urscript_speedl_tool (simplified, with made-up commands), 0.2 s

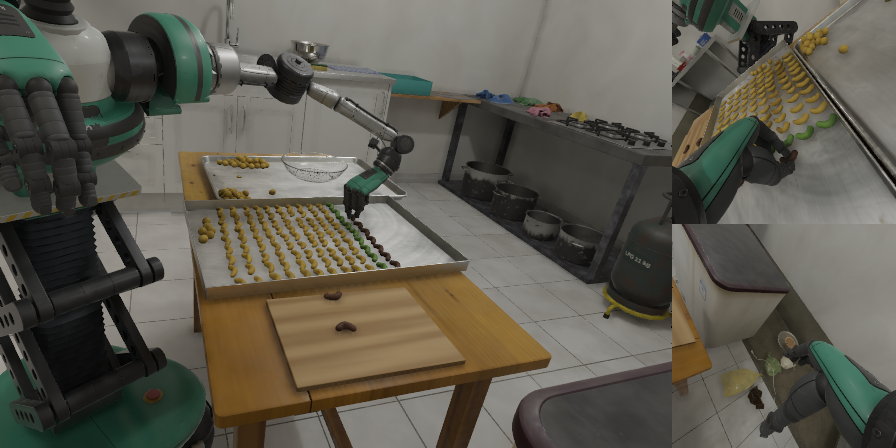R -231 153 372, 0 100 0, 77 0 -64, 96, tips 15 -12 123, 21 106 124, 4 106 125, -13 107 122, -28 104 102. L 110 469 1113, -1 100 1, 87 0 49, 0, tips 16 -37 125, 16 -57 126, 6 -44 66, -10 -41 59, -22 -40 54. Base. Camera 490, 5 41 91, 99 -13 0

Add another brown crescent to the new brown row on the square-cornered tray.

right: speedl(in_tool([0.000, 0.000, 0.000, 0.00, 0.00, 0.00]), a=5)
right: rq_move(0)
right: set_thumb([0.000, 0.000, 0.000])
right: set_index([0.000, 0.000, 0.000])
right: set_middle([0.000, 0.000, 0.000])
right: set_ring([0.000, 0.000, 0.000])
right: set_little([0.000, 0.000, 0.000])
left: speedl(in_tool([-0.003, 0.002, 0.007, 0.00, 0.00, 0.00]), a=5)
left: rq_move(255)
left: set_thumb([0.000, 0.020, 0.004])
left: set_index([0.000, -0.015, 0.005])
left: set_middle([0.000, 0.000, 0.000])
left: set_ring([-0.001, 0.009, 0.000])
left: set_little([0.000, 0.000, 0.009])
set_base([0.000, 0.000, 0.00])
